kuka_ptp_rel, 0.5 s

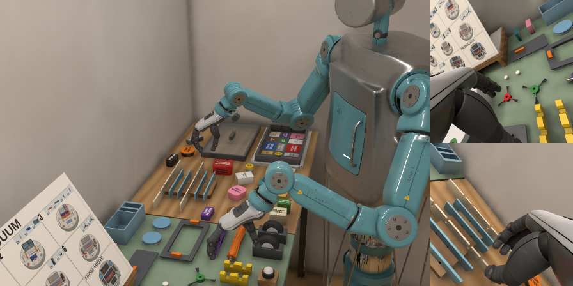R joints 15 26 -1 115 14 -87 24, 479 -341 906, 0 0 -100, 97 -26 0, 28, tips 15 26 124, 24 68 125, 6 68 125. L joints 27 25 -19 107 17 -84 25, 523 238 907, 0 0 -100, -100 0 0, 96, tips 15 12 123, 21 -106 124, 4 -106 125. Torso joints 345. Base. Camera 758 1203 1668, -18 -89 -43, -98 21 -3

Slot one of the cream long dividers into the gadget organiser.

R: PTP_REL {A1 13.95, A2 -7.54, A3 -6.98, A4 -23.35, A5 -11.07, A6 9.83, A7 4.66}
R: GRIP(28.0)
